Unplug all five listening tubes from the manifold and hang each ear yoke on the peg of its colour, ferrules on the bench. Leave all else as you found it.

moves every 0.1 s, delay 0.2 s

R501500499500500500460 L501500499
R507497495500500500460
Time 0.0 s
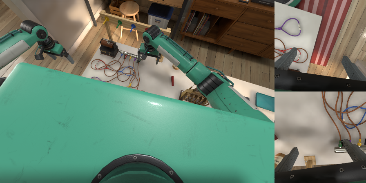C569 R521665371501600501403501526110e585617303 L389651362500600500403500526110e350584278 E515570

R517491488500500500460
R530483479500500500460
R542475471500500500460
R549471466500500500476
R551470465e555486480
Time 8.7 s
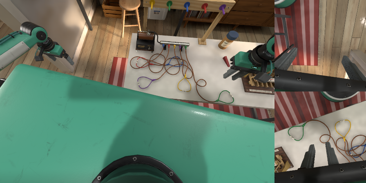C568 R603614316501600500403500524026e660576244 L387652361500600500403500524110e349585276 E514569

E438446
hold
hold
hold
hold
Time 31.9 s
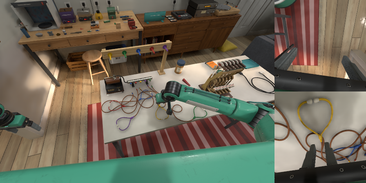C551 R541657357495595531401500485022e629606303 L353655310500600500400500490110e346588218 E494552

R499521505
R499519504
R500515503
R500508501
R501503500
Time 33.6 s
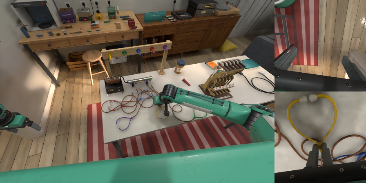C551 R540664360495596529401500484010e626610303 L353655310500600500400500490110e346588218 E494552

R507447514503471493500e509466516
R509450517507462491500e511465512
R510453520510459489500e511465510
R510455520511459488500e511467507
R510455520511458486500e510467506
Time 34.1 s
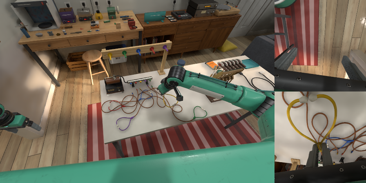C551 R543639366494595532420514442010e630596310 L353655310500600500400500490110e346588218 E494552

R510455520511458485500e510468504
R510455520512459484500e508470503
R510455520513460483500e509471501
R510455519513461482500
R510456519513462481500
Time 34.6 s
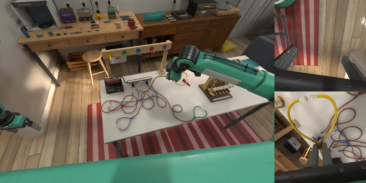C551 R547617376490590543478540411010e636580312 L353655310500600500400500490110e346588217 E494552

R510456519513462480500
R510455519513462479500
R510454520514463478500
R510455520515464477500
R510455519515465476500
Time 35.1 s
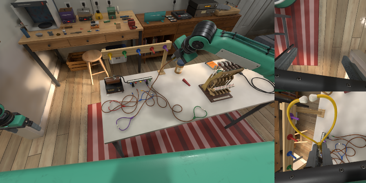C551 R553590387486582556560552439010e639567311 L353655310500600500400500490110e346588217 E494552

R509455519515466475500
R510454519515466474500
R509457518515468474500e500479500
R508464515513475478500
R506474510510482484500
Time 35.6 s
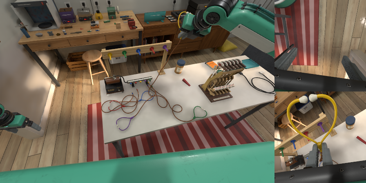C551 R557566398483573567598522502010e640557311 L353655310500600500400500490110e346588217 E494552

R503487505505490491500
R502496501
hold
hold
hold
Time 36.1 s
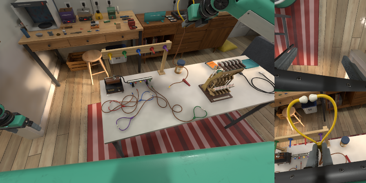C551 R559557402482568571597500525010e640552311 L353655310500600500400500490110e346588217 E494552

hold
R501502498
hold
hold
hold
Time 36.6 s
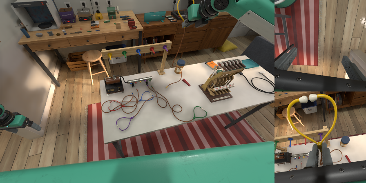C551 R559557402482568571597500525010e640552311 L353655310500600500400500490110e346588217 E494552

hold
hold
hold
hold
hold
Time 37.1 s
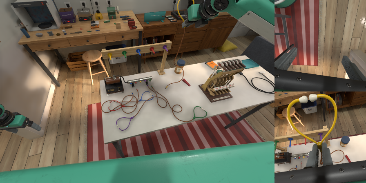C551 R559557402482568571597500525010e640552311 L353655310500600500400500490110e346588217 E494552

hold
hold
hold
hold
hold
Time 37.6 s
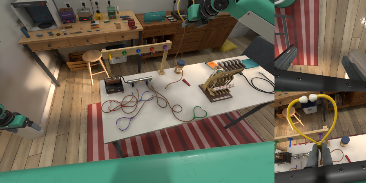C551 R559557402482568571597500525010e640552311 L353655310500600500400500490110e346588217 E494552

hold
hold
hold
hold
hold
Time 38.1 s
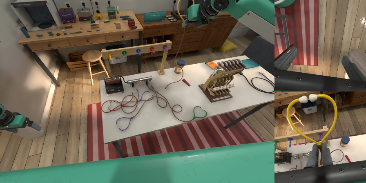C551 R559557402482568571597500525010e640552311 L353655310500600500400500490110e346588217 E494552

R489508498503496499500
R475518497507493498500
R459531496511489497500
R448537495514487497500
R443541494516486496500
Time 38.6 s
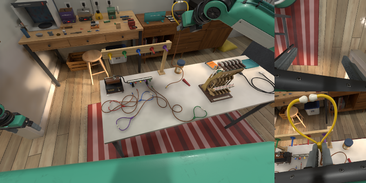C551 R552562401478564574595496531010e639554312 L353655310500600500400500490110e346588218 E494552

R442542493516487495500
R443542493516489495500
R444541494515492496500
R446541494513496497500
R449540494510501498500
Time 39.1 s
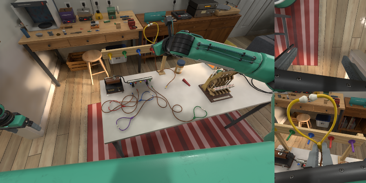C551 R522584399466545582585477548010e629567321 L353655310500600500400500490110e346588217 E494552

R451539493507505500500
R452538493505507501500
R453538494504508501500
R454538494504508501500
R455538494505508502500
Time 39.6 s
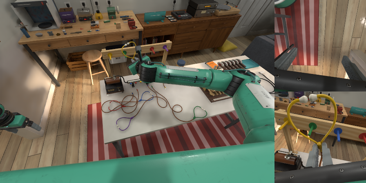C551 R495604396471533590587469539010e606587332 L353655310500600500400500490110e347588217 E494552

R456537494505507502500
R463531494504506502500
R473523495503505501500
R486513497
hold
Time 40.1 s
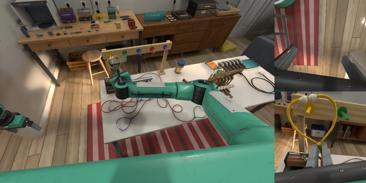C551 R473622394482526595592470526010e577603333 L354655310500600500400500490110e347588217 E494552

hold
hold
hold
hold
hold
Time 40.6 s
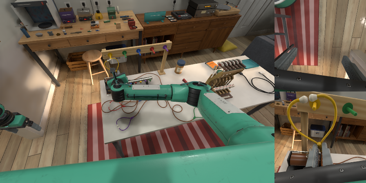C551 R470624394483525595592469524010e572606333 L354655310500600500400500490110e347588217 E494552

R501500500
hold
hold
hold
R498501509500500501500
R496501520e493491506
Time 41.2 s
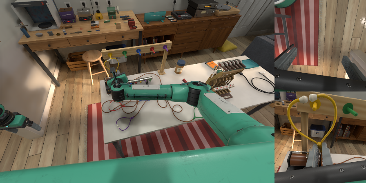C551 R470624394483525595592469524010e572605333 L354655310500600500400500490110e347588217 E494552

R494501528500499501500
R493501530
R494504529501498501500
R496506525
R499510517
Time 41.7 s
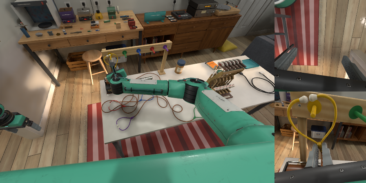C551 R467624406482525595592470525010e568602335 L354655310500600500400500490110e347588217 E494552

R501511509
R503509502
hold
hold
hold
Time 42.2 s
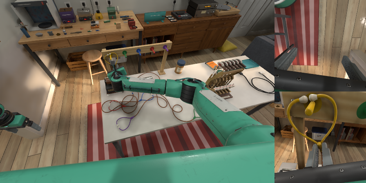C551 R466627413481523595592471526010e565603335 L354655310500600500400500490110e347588218 E494552

R503505500499501499540
R503505500498501499540
R502504500499500500539
hold
R502500498500500500500
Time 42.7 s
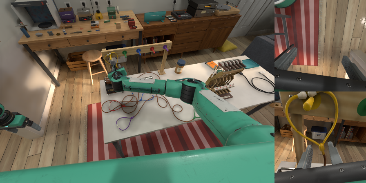C551 R467629413481524595592471526048e565603334 L354655310500600500400500490110e347588217 E494552

hold
R502501497
R504505487
R507509474
R510512462
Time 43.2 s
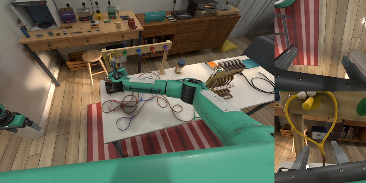C551 R467629412481524595592471526054e566603334 L354655310500600500400500490110e347588217 E494552

R513515455499501501500
R515519450492504505500
R516520448485507510500
R516520450478512515500
R517521453473517518500
